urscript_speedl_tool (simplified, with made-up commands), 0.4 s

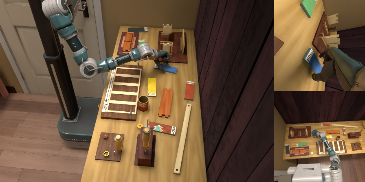R 177 1070 1191, 54 82 -19, 34 -1 94, 45, tips 15 7 125, 16 89 126, 6 44 74, -10 41 66, -22 39 60. Base. Camera 1094, 0 74 68, 100 0 0

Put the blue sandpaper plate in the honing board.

speedl(in_tool([0.012, -0.002, 0.017, 0.00, 0.00, 0.00]), a=5)
rq_move(156)
set_thumb([0.000, 0.010, -0.001])
set_index([0.000, -0.013, 0.000])
set_middle([0.000, 0.000, 0.000])
set_ring([0.000, 0.000, 0.000])
set_little([0.000, 0.000, 0.000])
set_base([0.000, 0.000, 0.000])
